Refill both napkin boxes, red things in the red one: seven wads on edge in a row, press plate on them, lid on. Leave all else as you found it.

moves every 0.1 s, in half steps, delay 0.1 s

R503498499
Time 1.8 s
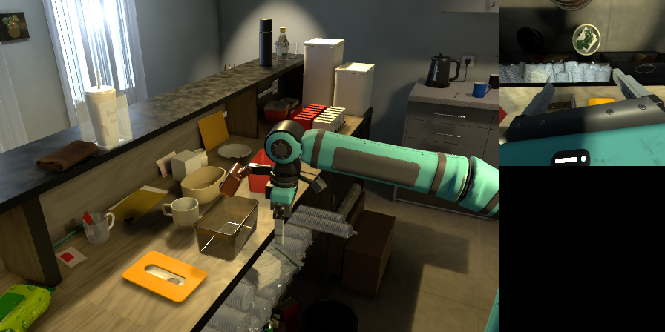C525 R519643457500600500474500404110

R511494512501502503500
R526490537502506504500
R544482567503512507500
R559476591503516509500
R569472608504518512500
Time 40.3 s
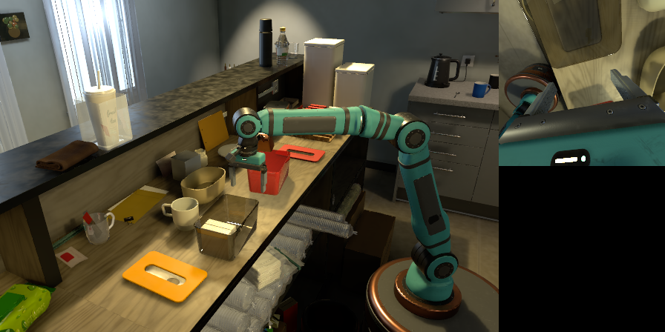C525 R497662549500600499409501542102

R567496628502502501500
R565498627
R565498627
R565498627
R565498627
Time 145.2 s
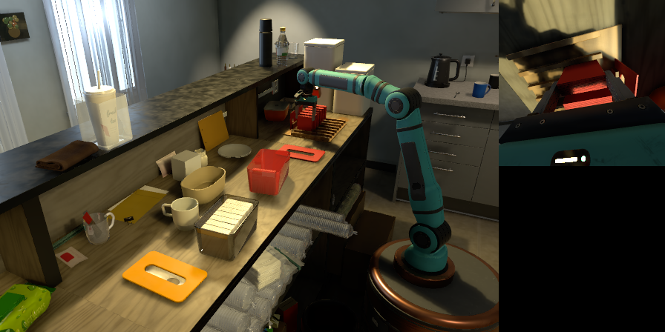C525 R572673761500600500412500547081

R501462498
R501430498
R501394496
R496378488
R490384469
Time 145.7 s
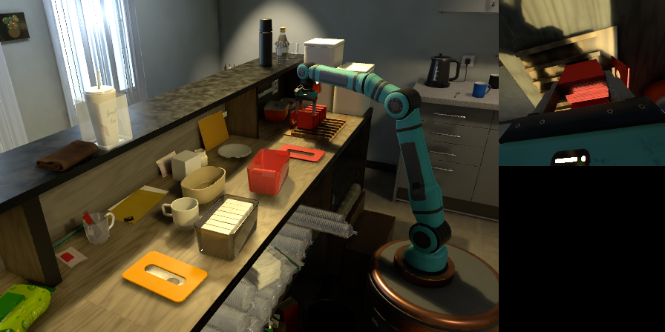C525 R572664761500600500412500547080

R481408443
R469440411500496500500
R460466385
R455486372500494500500
R452494365
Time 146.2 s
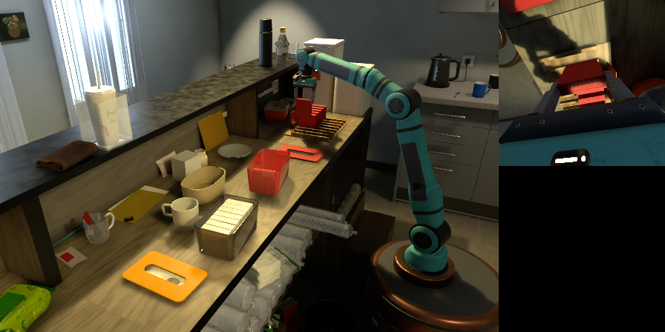C525 R567647748500600500411500546080

R452498365500494500500
R452498365
R452498365500496500500
R452496365499496502500
R450498364499494502500
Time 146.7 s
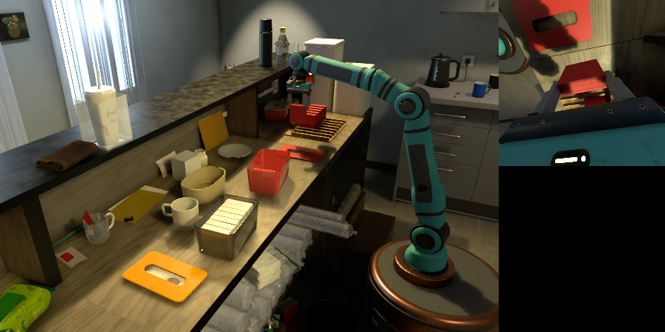C525 R557646720500600501410500543080

R452496365
R452498365500496500500
R451498367500496500500
R451498367
R451496367497494501500
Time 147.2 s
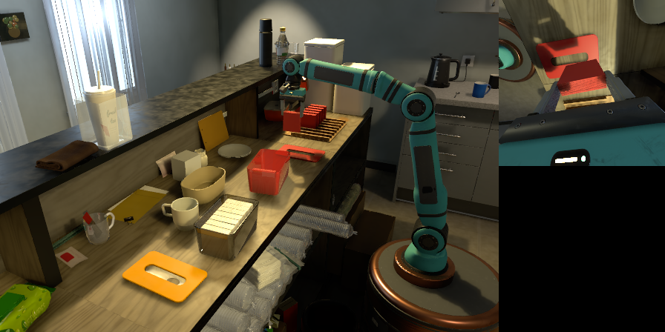C525 R546646692500600501408500540080

R453496366
R453498366497494501500
R453498366
R451498367500496500500
R451498367500496500500
